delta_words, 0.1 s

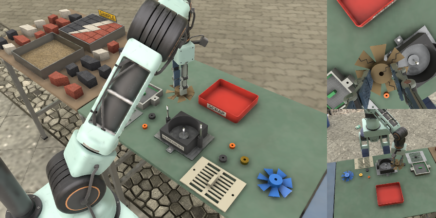R 22 650 821, -1 100 -1, 44 -1 -90, 37. Base. Camera 812, -4 68 73, 100 6 0

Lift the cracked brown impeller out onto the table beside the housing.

R left 4 down 44 away 46 tipaway 1 ccw 1 close 9 B500500500
